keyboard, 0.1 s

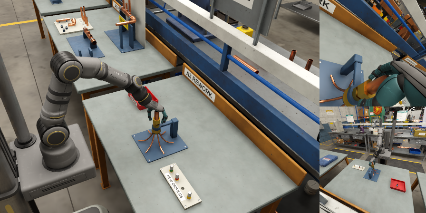R 10 864 976, -1 100 -1, 99 1 -17, 44, tips 13 11 104, 20 68 105, 5 67 105. Base. Camera 1024, 2 63 78, 100 -3 0

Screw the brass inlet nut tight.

> a1 q7
